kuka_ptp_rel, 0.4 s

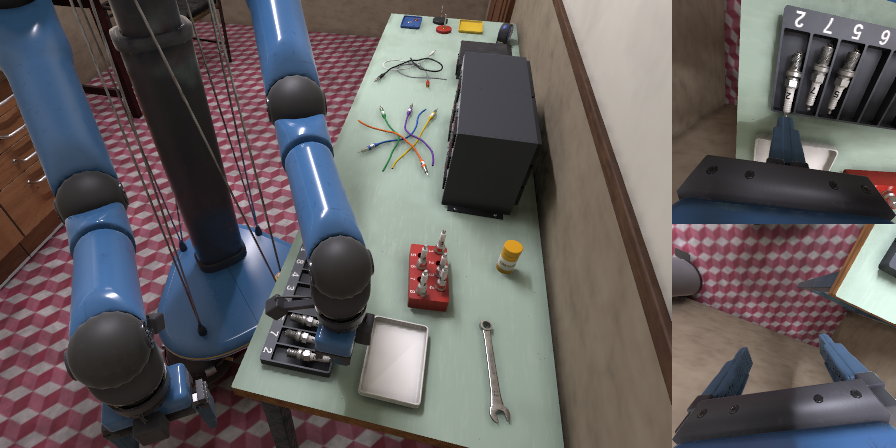R joints 2 41 65 0 -106 9, 663 -241 44, 0 0 -100, 21 98 0, 94. L joints -18 57 33 0 -91 64, 690 15 40, -1 0 -100, -71 70 0, 0. Torso joints 598. Camera 962 -150 662, -60 35 -72, 51 86 -1

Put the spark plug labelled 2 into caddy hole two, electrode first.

L: PTP_REL {A1 0.05, A2 -0.24, A3 0.54, A4 0.04, A5 -0.32, A6 -0.05}
L: GRIP(16.0)
